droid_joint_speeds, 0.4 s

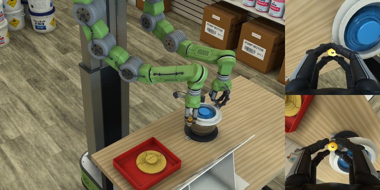R joints -29 18 27 62 128 138 24, 521 41 977, 0 0 -100, -67 74 0, 15, tips 18 -15 147, 18 16 146, -18 14 146, -18 -16 147. L joints 5 -8 66 44 134 128 -173, 523 238 973, 0 0 -100, -53 -85 0, 0, tips 19 2 145, 18 -6 147, -18 -4 145, -18 7 147. Torso joints 838. Base. Camera 1319 -942 2049, -60 52 -60, 64 77 2

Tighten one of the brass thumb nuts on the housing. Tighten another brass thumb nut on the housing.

[0.00, -0.08, 0.15, -0.12, 0.07, -0.11, -1.28, 0.88, 0.000, 0.000, 0.000, 0.000, 0.000, 0.000, 0.000, 0.000, 0.000, 0.000, 0.000, 0.000, 0.00, 0.00, 0.00, 0.00, 0.00, 0.00, 0.00, 1.00, 0.000, 0.000, 0.000, 0.000, 0.000, 0.000, 0.000, 0.000, 0.000, 0.000, 0.000, 0.000, 0.000, 0.000, 0.000, 0.000]
